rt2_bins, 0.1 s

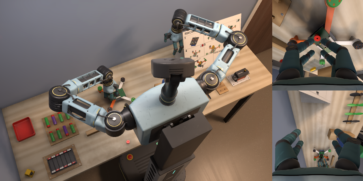R 423 -281 269, 0 0 -100, -100 1 0, 85, tips 19 -51 131, 19 50 131, -19 51 131, -19 -50 131. L 375 126 75, -12 -12 -99, 70 -71 0, 16, tips 18 16 131, 19 -16 131, -19 -16 131, -19 16 131. Base. Camera -325 367 1477, 42 -24 -88, -45 -89 3

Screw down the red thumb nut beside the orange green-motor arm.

0 128 128 128 128 128 128 60 128 128 128 128 128 128 128 128 128 128 128 128 131 127 128 128 128 171 218 128 128 128 128 128 128 128 128 128 128 128 128 128 128 128
